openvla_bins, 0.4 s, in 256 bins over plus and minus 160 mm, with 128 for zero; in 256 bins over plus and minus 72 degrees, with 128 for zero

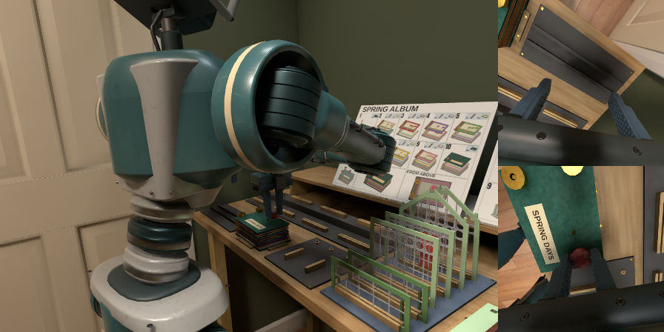R 73 133 932, 8 98 19, 86 -16 48, 27. L -87 42 1149, 7 98 21, -77 -8 63, 80. Base. Camera 409, -7 -98 -20

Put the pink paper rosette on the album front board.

127 128 129 128 128 128 55 128 128 128 128 128 128 186 128 128 128
